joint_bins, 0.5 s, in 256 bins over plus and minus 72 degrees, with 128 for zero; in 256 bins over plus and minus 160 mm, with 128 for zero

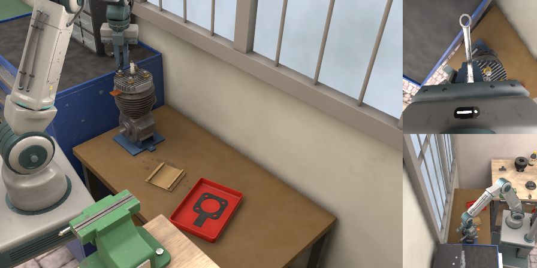R joints -3 22 41 101 -14 62 -7, 449 279 278, -2 3 -100, 82 -57 -3, 13. Torso joints 501. Base. Camera -41 -881 943, 45 65 -61, 83 -56 2

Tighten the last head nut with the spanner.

127 131 132 126 125 129 129 0 128 128 128 128
